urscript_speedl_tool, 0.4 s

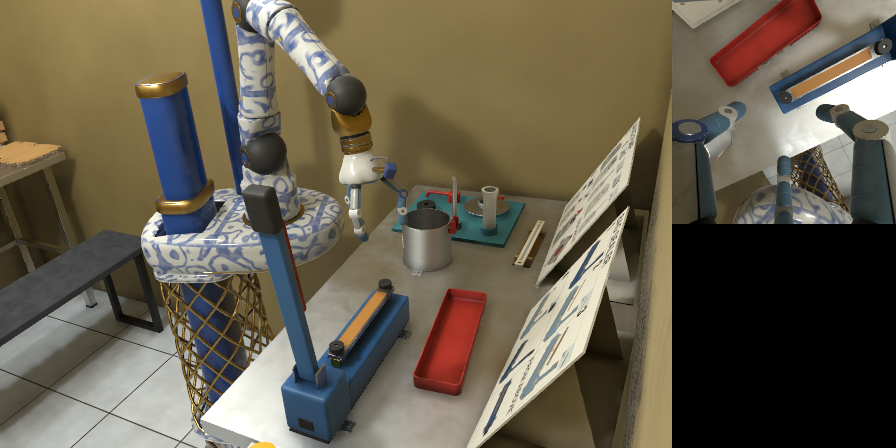R 24 514 1004, 12 98 -16, -99 11 -9, 86, tips 0 -56 147, 43 24 147, -43 24 147. Base. Camera 1533, -4 45 89, 100 10 0

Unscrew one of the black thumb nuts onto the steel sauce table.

speedl(in_tool([0.020, -0.013, 0.127, -0.26, -0.30, 0.74]), a=5)
rq_move(158)
set_thumb([0.000, 0.031, 0.000])
set_index([-0.031, -0.017, 0.000])
set_middle([0.031, -0.017, 0.000])
set_base([0.000, 0.000, 0.000])
